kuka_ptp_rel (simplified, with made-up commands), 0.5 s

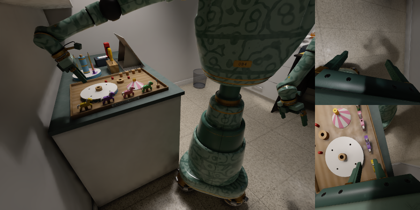R joints 39 76 -52 37 -123 115 145, 238 -692 969, -26 26 -93, 72 69 -1, 34. L joints -45 25 -31 69 -36 -51 39, -124 393 642, 8 46 -89, 84 45 31, 110. Torso joints 438. Base. Camera 743 -114 1233, -78 -30 -55, -32 94 -6

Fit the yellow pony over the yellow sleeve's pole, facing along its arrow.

R: PTP_REL {A1 -1.47, A2 1.04, A3 0.55, A4 1.99, A5 1.32, A6 -0.66, A7 1.27}
L: PTP_REL {A1 0.11, A2 0.01, A3 -0.09, A4 -0.45, A5 -0.44, A6 0.37, A7 0.44}
SET_base({forward 36.0, left -20.2, turn_left 0.09})
